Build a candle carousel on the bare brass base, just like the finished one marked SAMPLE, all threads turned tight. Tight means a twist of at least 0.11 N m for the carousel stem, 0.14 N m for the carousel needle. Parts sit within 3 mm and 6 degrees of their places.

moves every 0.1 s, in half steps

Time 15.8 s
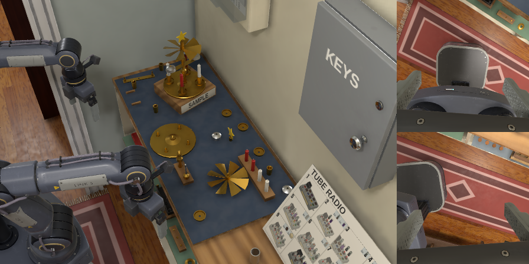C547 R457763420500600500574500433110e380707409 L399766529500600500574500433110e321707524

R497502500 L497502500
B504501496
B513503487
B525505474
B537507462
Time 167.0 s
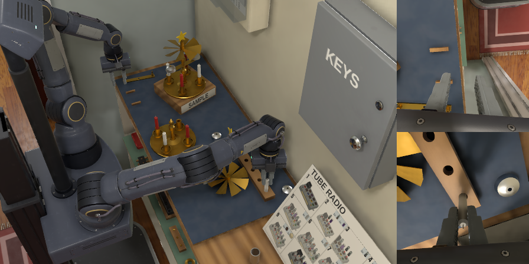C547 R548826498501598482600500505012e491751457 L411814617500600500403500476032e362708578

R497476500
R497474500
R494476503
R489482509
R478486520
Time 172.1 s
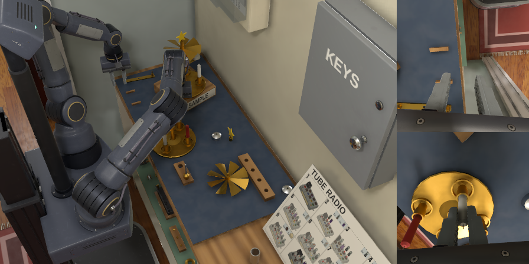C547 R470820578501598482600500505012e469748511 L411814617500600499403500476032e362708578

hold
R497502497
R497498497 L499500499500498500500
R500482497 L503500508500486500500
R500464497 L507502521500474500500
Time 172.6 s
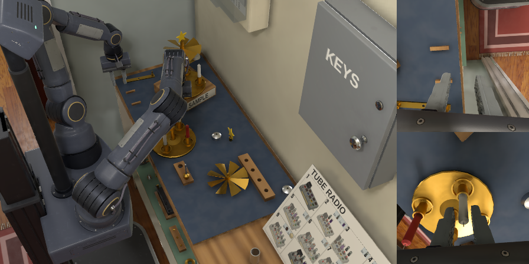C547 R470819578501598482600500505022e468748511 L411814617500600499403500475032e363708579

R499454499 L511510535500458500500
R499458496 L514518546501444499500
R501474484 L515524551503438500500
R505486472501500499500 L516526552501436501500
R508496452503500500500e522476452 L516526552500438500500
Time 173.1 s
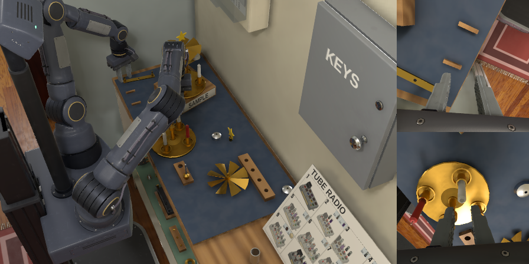C547 R470809575501598483600500505022e468743507 L415818631500600500430500429032e371711589

R512498433504500501500e529470433 L516528552501438499500
R515500415504500501500e527462415 L515528551503438500500
R518500401506500500500e522458402 L515528551500436500500
R518502398e515462398 L516530549500436500500
R518502395504500501500e507464398 L515532551503436500500
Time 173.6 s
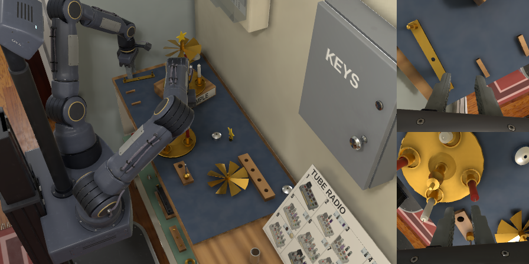C547 R475809552501599487600499505022e474733484 L420826645500600499483499401032e382718600

R519502394504500501500e498466395 L515532548503438500500
R521502392506500500500e490468396 L514532544501442499500
R518504395506500500500 L510530532500462500500
R518504395504500501500 L506528523500482500500
R518502395504500501500 L502516510
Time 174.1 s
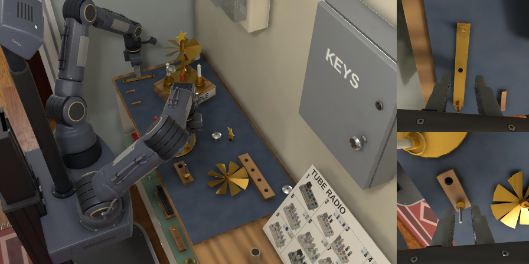C547 R480809524501600492600500505022e470724455 L423835656500600500526500403032e390725608

R519502394504500501500
R519504391504500501500 L499500499
R519506394504500499500
R519506399504500499500
R518506403504500501500
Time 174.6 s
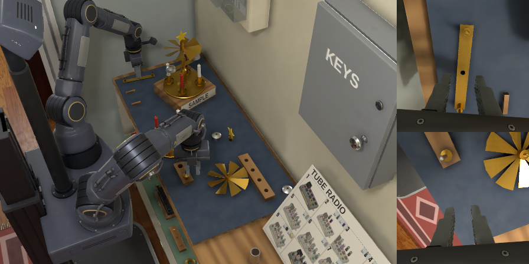C547 R486810495501600497600499505022e453717435 L423835657500600500526500403032e390726608

R517510411504500501500
R513512426
R507516443
R506516462500500500500
R502512480
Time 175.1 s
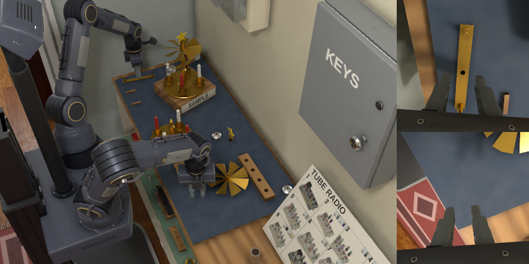C547 R489813477500600500600500505022e443714430 L423835657500600500526500403032e390726608

hold
R499502499
hold
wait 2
L500500497
R497502500
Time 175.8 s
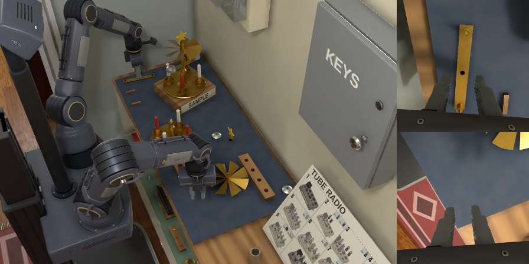C547 R489814476500600499600500505022e443714430 L423835657500600500526500403032e390726608

L500500497
hold
hold
L499518499
L500534500
L500536500500498500500
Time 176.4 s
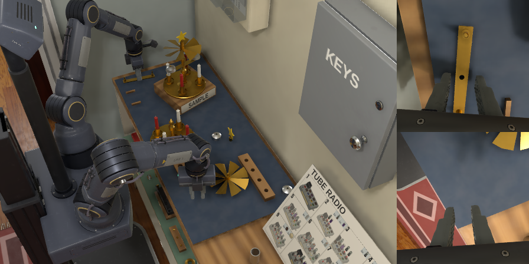C547 R489814476500600499600500505022e443714430 L424838656500600500526500403032e392727609

L499526501
L497514500
hold
hold
L499502499500500500478
hold
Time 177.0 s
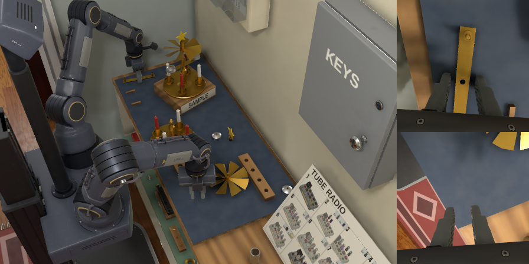C547 R489814476500600499600500505022e443714430 L424842657500600500527500404032e393729611

hold
hold
hold
hold
L499492499500502500500
L499476499500506500500
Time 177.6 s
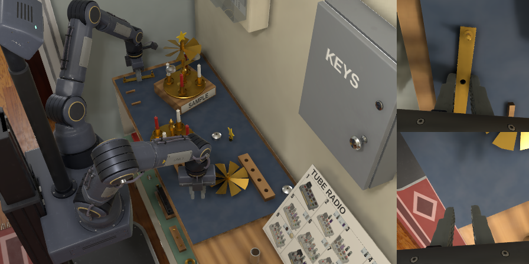C547 R489814477500600499600500505022e443714430 L423840657500600500525500403018e392729610

L500454497501512499500
L500438497501518499500
L503432486500524500500
L509438467499528501500
L515450445500530500500
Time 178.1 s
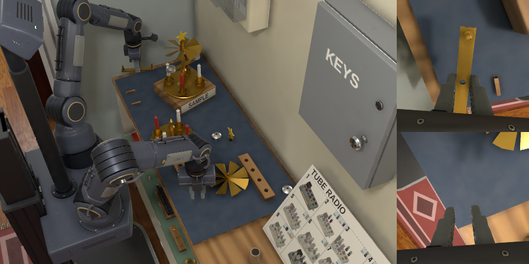C547 R489814476500600499600500505022e443714430 L425824652500600500504500400018e387721603

L521458423500532500500
L527466412500534500500
L528476405500536500500
L529482403500536500500
L531484405499536501500
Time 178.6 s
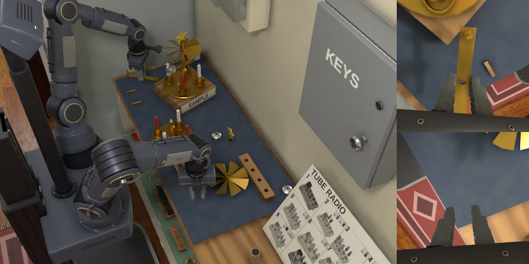C547 R489814476500600499600500505022e443714430 L433816627500600501472501404018e380713592

L534484407497536500500
L535484406499536499500
L537484407500534500500
L539484410500534500500
L542486410499536499500
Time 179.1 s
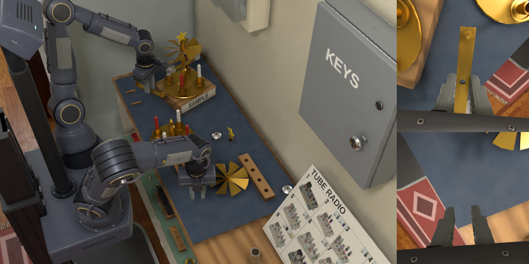C547 R489814476500600499600500505022e443714430 L443812602500600501441501419018e379711588

L542488413497536500500
L547486411500536500500
L547486414500534500500
L545488416500534500500
L547492417499534499500
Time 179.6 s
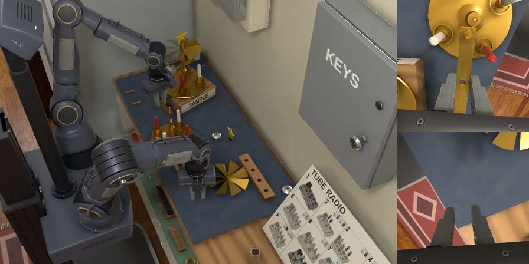C547 R489814476500600499600500505022e443714430 L456808577500600501417500444018e387711586

L544494423499530499500
L534498436499526499500
L526502450500518500500
L518508464500510500500
L511510480
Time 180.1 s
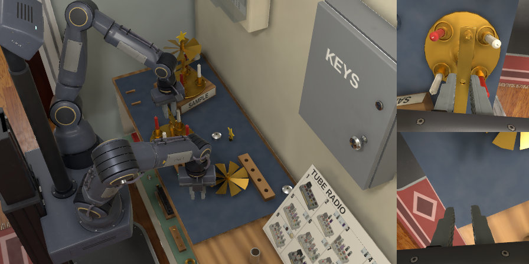C547 R489814476500600499600500505022e443714430 L464808564500600500409500459018e398713585

hold
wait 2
L497502500
hold
L497502500
L496502501
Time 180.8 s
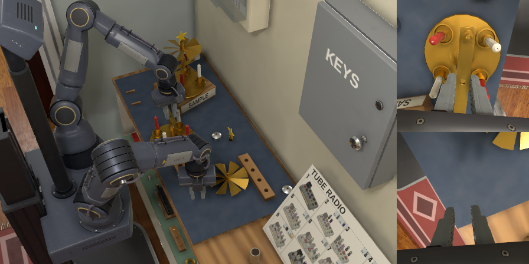C547 R489814476500600499600500505022e443714430 L464809563500600500409500459018e399713584

hold
L499502501
hold
hold
L499512499
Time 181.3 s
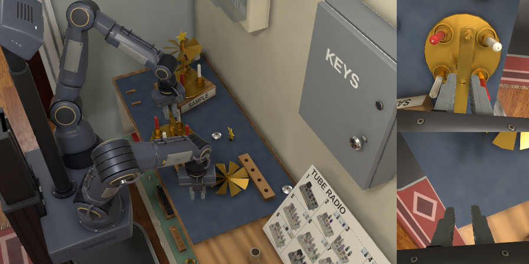C547 R489814476500600499600500505022e443714430 L465809563500600500409500459018e399713584

L499522499
L500524500
L499522501
L497520500
L497516500
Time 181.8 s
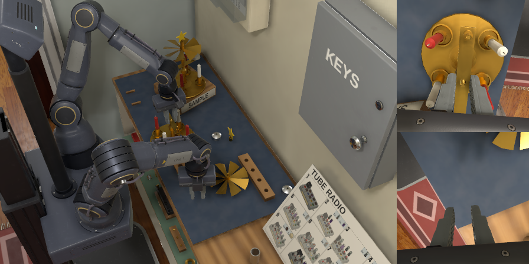C547 R489814476500600499600500505022e443714430 L465815563500600500409500459018e403715585

L497510500
L497504500500502500500
hold
hold
R499502501501500499513 L499504499500500500510
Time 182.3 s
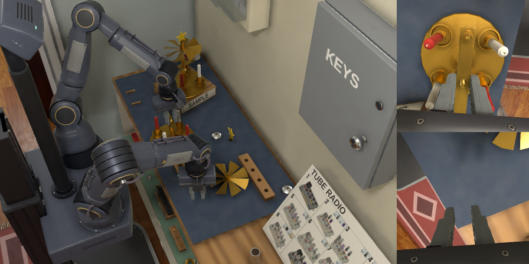C547 R489814476500600500600500505022e443714430 L465815563500600500408500460018e403715585

L499504499500500500509
R499502499500500500500
hold
hold
hold
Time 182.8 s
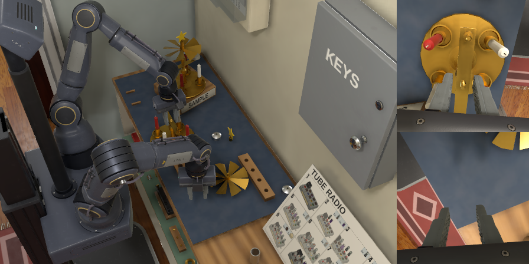C547 R489814476500600500600500505035e443714430 L465816563500600500408500460027e403715585

R497500503 L497498500
R495496514500494500500 L499482501500498500500
R491492527500488500500e506502497 L499464501500494500500
R484492546500480500500 L496454501500492500500
R480496561500474500500 L493454504500490500500
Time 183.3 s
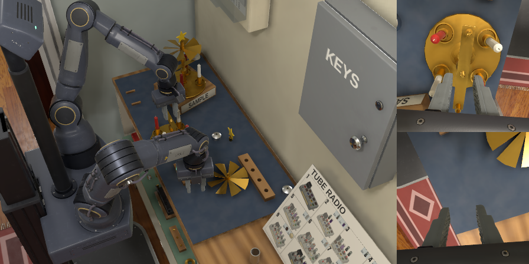C547 R487812482500600500599500514035e445715430 L464809563500600500410500457027e399713584

R476502574500470500500 L479468519500486500500
R475504581500468500500 L462480536500484500500
R473506583500466500500 L443490553500480500500
R475508581501468499500 L432498565500478500500
R476512571501470499500 L426506571500476500500
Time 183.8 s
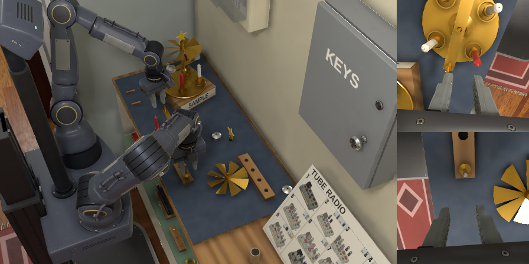C547 R481813506500600500589500546035e460720437 L451803577500600500420500440027e384710585

R480514561500474500500 L422510575500474500500
R487518543500486500500 L424512574500474500500
R491520527e524516518 L424514574501474501500
R495512511501498499500 L425516572501476501500
L422516572500474500500
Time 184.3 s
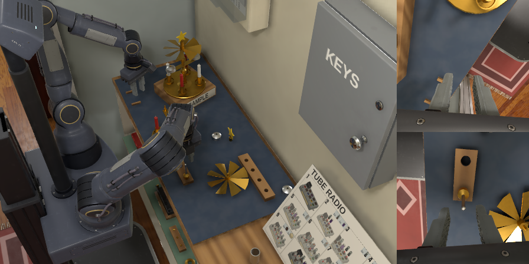C547 R478817514501600500584500554035e469725445 L430807597500600500437500423027e367708581

L423518571500474500500
L426518571501474501500
R500502500 L435520562501478501500
L444520552501482501500
L458520538500488500500
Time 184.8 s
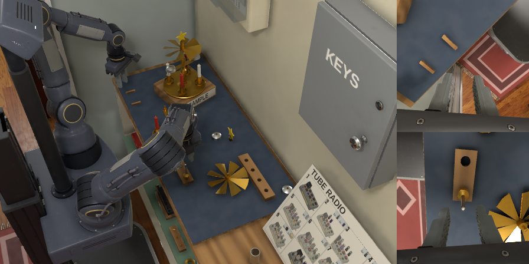C547 R478817515501600500584499554035e469725445 L413812614500600500454500411027e362708578

L472520526
L485514513501498501500
hold
L499502499
hold
hold
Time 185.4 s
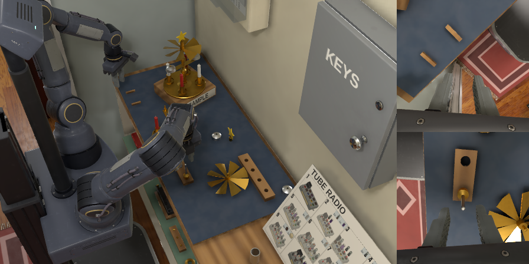C547 R478817515501600500584499554035e469725445 L411814617500600500456500410027e363708579

hold
L500502497
L500500497
L500500497
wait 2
R497520500501500501500
